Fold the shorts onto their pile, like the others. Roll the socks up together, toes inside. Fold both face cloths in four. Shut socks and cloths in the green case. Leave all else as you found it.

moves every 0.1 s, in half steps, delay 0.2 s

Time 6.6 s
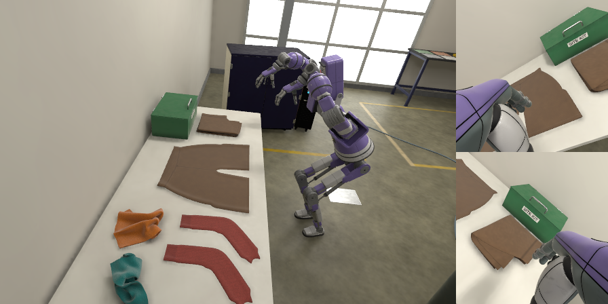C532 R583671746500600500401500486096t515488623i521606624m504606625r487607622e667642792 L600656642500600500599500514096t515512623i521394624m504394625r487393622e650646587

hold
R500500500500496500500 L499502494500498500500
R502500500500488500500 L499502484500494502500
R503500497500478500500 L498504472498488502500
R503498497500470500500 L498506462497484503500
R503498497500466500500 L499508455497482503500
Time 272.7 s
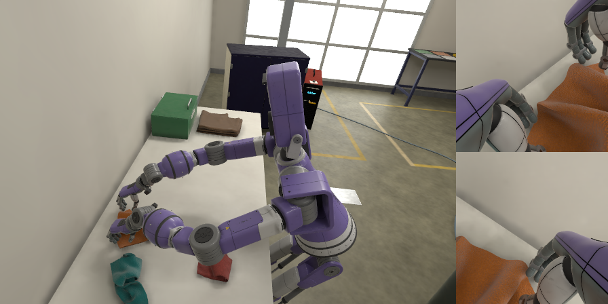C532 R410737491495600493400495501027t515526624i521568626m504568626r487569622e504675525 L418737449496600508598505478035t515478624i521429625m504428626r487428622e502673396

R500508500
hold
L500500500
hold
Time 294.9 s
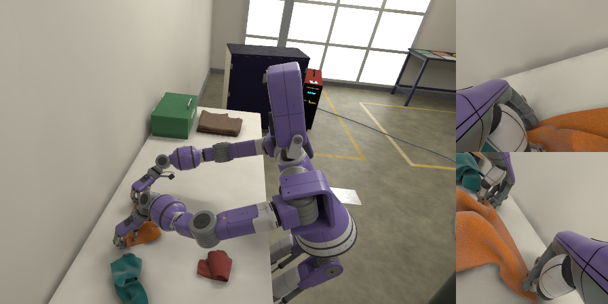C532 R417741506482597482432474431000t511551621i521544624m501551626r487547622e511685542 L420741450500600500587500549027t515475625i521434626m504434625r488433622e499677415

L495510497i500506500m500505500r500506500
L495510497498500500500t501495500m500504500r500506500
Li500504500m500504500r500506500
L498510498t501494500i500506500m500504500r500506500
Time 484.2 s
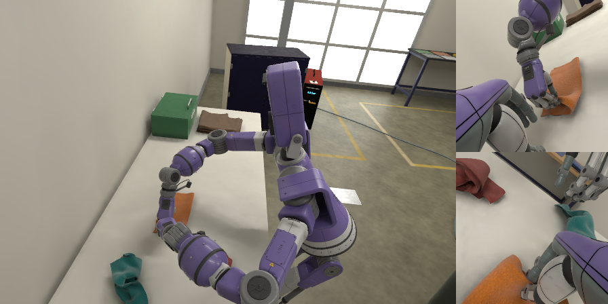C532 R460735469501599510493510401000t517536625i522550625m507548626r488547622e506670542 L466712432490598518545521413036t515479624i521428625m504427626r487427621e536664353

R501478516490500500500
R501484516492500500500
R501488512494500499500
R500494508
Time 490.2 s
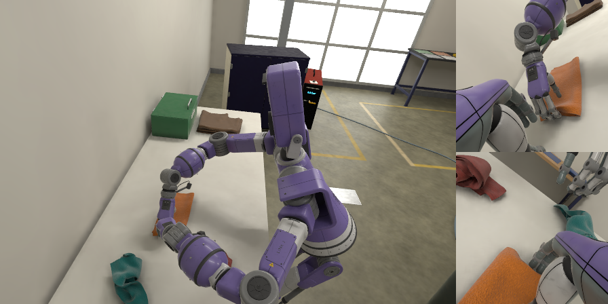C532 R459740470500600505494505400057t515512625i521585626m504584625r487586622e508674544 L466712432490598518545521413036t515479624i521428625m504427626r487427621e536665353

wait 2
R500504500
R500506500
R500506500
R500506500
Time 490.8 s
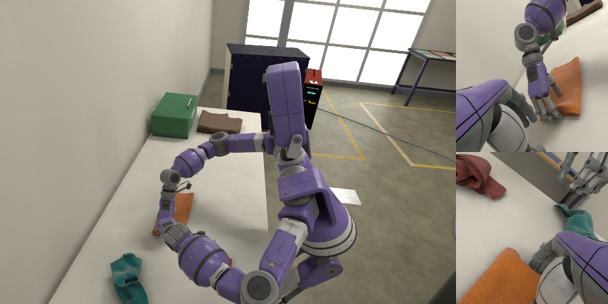C532 R459740470500600505494505400062t515508625i521585626m504585626r487586622e508675543 L466712432490598518545521413036t515479624i521428625m504427626r487427621e536665353

R500508502
hold
hold
R500508502
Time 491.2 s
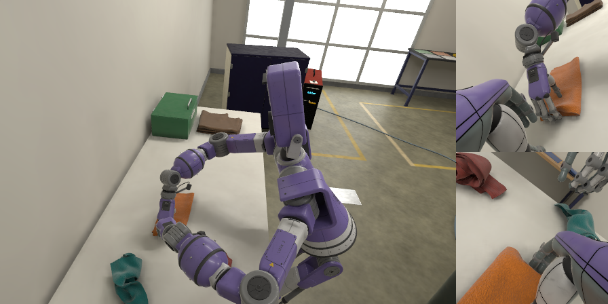C532 R459741470500600505494505400063t515508624i521585626m504585626r487586622e508675543 L467712432490598518545521413036t515479624i521428625m504427626r487427621e536665353

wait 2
Rt500505500i500495500m500495500r500495500
R501508506
R502508508i500495500m500495500r500495500
R502506508502500500500t500505500i500495500m500495500r500495500
R502508508t500505500i500495500m500495500r500495500
R502508508t500505500i500495500m500495500r500495500
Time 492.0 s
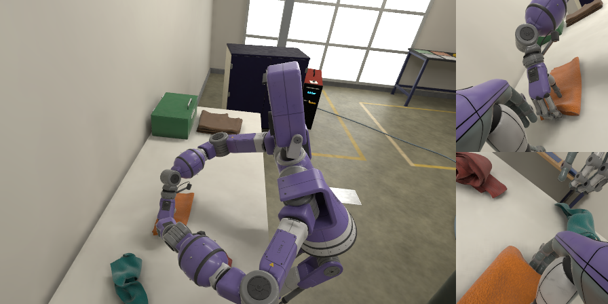C532 R459741471500600505493505400055t515510624i521581626m504581626r487581622e508675543 L467712432490598518545521413036t515479624i521428625m504427626r487427621e536665353

R502508508i500495500m500495500r500494500
R502508508502500498500t500505500i500495500m500495500r500494500
R502508508t500504500i500494500m500495500r500494500
R502508508502500500500t500504500i500494500m500495500r500494500
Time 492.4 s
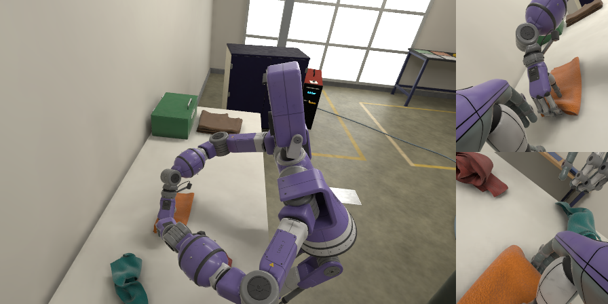C532 R459741472500600506493506400045t515515624i521575626m504574626r488574622e508675544 L467712432490598518545521413036t515479624i521428625m504427626r487427621e536665353

R502508510502500500500t500504500i500494500m500495500r500494500
R502506510504500499500t500504500i500494500m500495500r500494499
R502506510t500504501i500494500m500494500r500494499
R502508508504498499500t501504501i500494500m500494500r500494500
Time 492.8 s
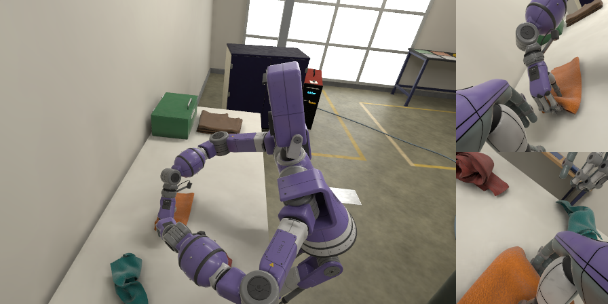C532 R459741473500600507493507401034t515520624i521569626m504568626r488567622e508674545 L467712432490598518545521413036t515479624i521428625m504427626r487427621e536665353

R502508508t501504500i500494499m500494499r500495500
R500508508504500501500t500506500i500493500m500494500r500495500
R500506510504500501500t500506500i500494500m500494500r500494500
R502506508506500499500t500505500i500494500m500495500r500495500
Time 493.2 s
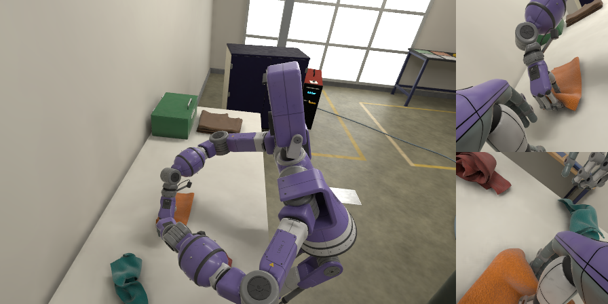C532 R460741474501600510494510401022t515525625i521562626m504561626r487560622e508674545 L467712432490598518545521413036t515479624i521428625m504427626r487427621e536665353

R502508508t500506500i500493500m500494500r500494500
Rt500506499i500493499m500494499r500494499
R501508506502500500500t500507499i500492498m500493499r500493499
Rt500503500i500492498m500493499
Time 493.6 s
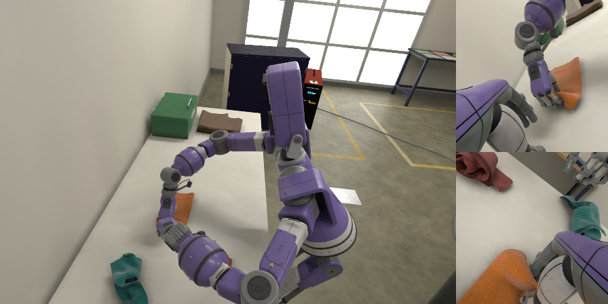C532 R460741476501599513493513401011t515529625i521556626m504555626r487554622e508673545 L466712432490598518545521413036t515479624i521428625m504427626r487427621e536665353

Rt501510498m500497498
Rt502526492i498485494m500493496
Rt504539483i497478489m501489493
R500508502t505541481i497476488m501487493
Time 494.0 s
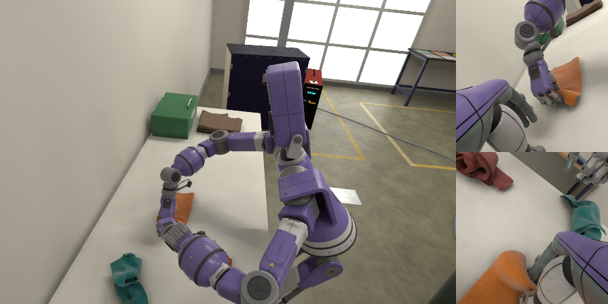C532 R460741476501599514493514401008t515529625i522552626m504551627r487549622e508673545 L466712432490598518545521413036t515479624i521428625m504427626r487427621e536665353

hold
hold
hold
hold
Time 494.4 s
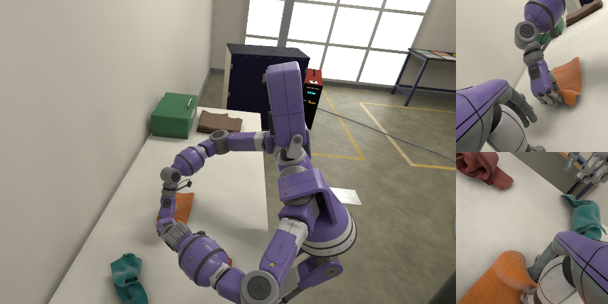C532 R460741476501599514493514401005t515532625i522552626m507551626r487549622e508673545 L466712432490598518545521413036t515479624i521428625m504427626r487427621e536665353

R502502502498500500500t505539481
R500494502496500501500
R501484504494500499500
R499476506492500500500
R500472508492500502500
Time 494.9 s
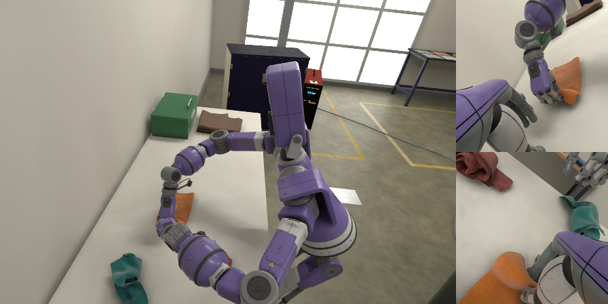C532 R460740477501599512493512401004t515532625i522552626m507551626r487549622e508673546 L466712432490598518545521413036t515479624i521428625m504427626r487427621e536665353

R500470508490500502500
R499472513490500500500
R499474515488500501500
R502476518488500501500
